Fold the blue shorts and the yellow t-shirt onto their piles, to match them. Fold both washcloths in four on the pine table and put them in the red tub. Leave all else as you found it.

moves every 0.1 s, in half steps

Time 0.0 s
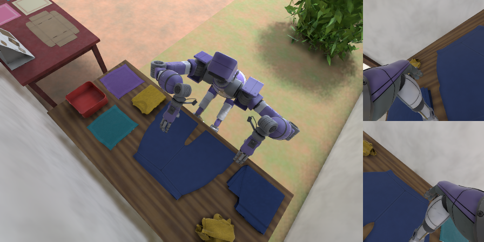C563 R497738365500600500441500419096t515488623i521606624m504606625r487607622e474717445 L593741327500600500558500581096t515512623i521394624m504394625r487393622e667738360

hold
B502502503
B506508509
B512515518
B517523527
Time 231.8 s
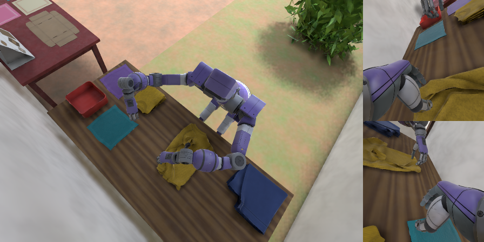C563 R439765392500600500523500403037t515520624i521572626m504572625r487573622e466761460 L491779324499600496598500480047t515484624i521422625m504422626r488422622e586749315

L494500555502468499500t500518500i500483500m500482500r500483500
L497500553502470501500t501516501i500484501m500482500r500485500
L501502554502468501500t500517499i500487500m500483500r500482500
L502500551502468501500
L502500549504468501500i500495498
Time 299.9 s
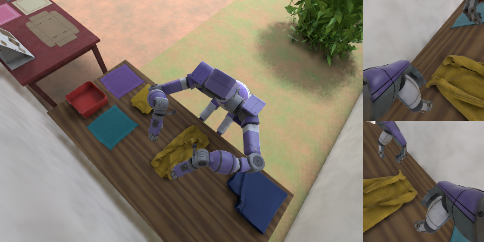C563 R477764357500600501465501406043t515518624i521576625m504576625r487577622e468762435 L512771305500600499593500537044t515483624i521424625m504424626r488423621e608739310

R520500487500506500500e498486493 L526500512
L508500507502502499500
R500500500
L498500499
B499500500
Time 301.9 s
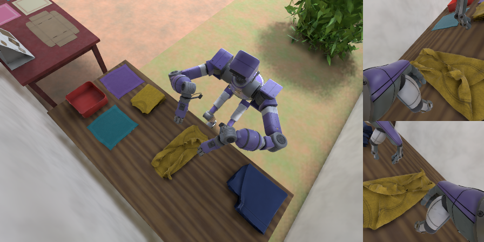C563 R513764387500600501463501407043t515518624i521576626m504576625r487577622e502760466 L549772339500600501594499535044t515483624i521424625m504424626r488423621e645740341

hold
hold
R514508502 L508502515500502500500
R531518507500502500500 L519504535
R545530509500504500500e503514505 L528510548500504500500
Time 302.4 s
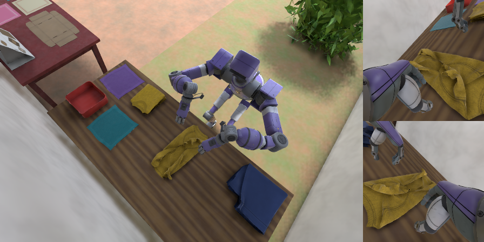C563 R517766388500600500462500407043t515518624i521576626m504576625r487577622e502762466 L551772343500600501594499534044t515483624i521424625m504424626r488423621e647740341

R552540509500506500500e499504510 L528518552500506500500
R550544507e500508508 L526526554500508500500
R544548505500504500500 L521532550500508500500
R537550501500504500500 L513534541500506500500
R534554498500504500500 L509540534500504500500
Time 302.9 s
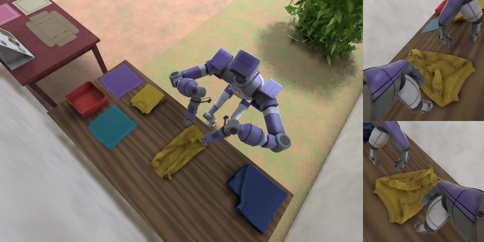C563 R529778389500600500458500409043t515518624i521576626m504576625r487577622e503766467 L557779356500600500596500528044t515483624i521424625m504424626r488423621e652743341

R528556496 L503548526
R523560494 L500556523
R514548494 L497550518
R510536495 L497538510
R505518497 L499520504
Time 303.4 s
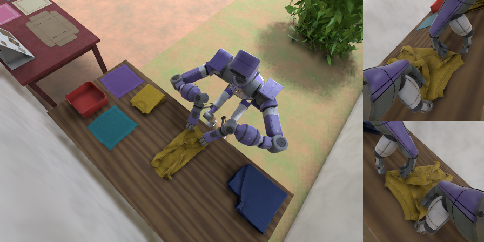C563 R535792388500600500457500410043t515518624i521576626m504576625r487576622e506774467 L557792361500600500596500527044t515483624i521424625m504424626r488423621e652749342

Le502496499
hold
hold
R500500500
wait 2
R500502500 L500502500
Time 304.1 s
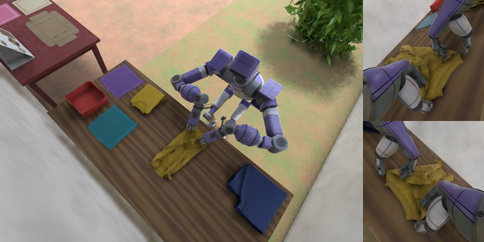C563 R535792388500600500457500410043t515518624i521576626m504576625r487576622e506774467 L557792361500600500596500527044t515483624i521424625m504424626r488423621e652749342

R500504500 L500504500
R500506500 L500506500
R500506500 L500506500
R500508500 L500506500
R500508500 L500508500
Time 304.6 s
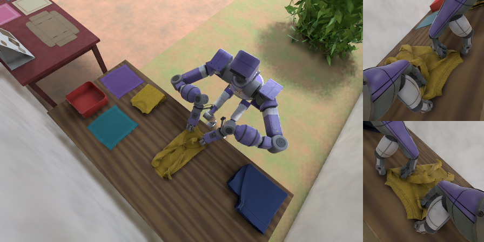C563 R535794388500600500457500410043t515518624i521576626m504576625r487576622e506775468 L557794361500600500596500527044t515483624i521424625m504424626r488423621e652749342

R500508500 L500508500
hold
R500508500 Lm500499500
R500508500501500498500i500501500 L500508500
R499506502m500501501 Li501500501
